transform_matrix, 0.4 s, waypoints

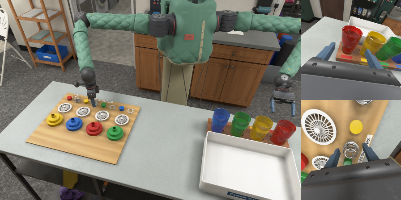R 370 -725 36, 0 0 -100, -100 1 0, 69. L 766 317 153, 85 -39 -34, -42 -91 0, 92. Base. Camera 1441 -554 987, -73 14 -67, 18 98 1
right matrix: -0.013 -1.000 0.000 0.370 -1.000 0.013 -0.002 -0.725 0.002 0.000 -1.000 0.036; gripper: 0.069
left matrix: 0.310 -0.420 0.853 0.766 -0.145 -0.908 -0.394 0.317 0.940 -0.002 -0.342 0.153; gripper: 0.092
base: 0.000 0.000 0.000

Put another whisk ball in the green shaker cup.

right matrix: -0.013 -1.000 -0.001 0.370 -1.000 0.013 -0.001 -0.724 0.001 0.001 -1.000 0.037; gripper: 0.041
left matrix: 0.309 -0.420 0.853 0.766 -0.143 -0.907 -0.395 0.317 0.940 0.000 -0.341 0.153
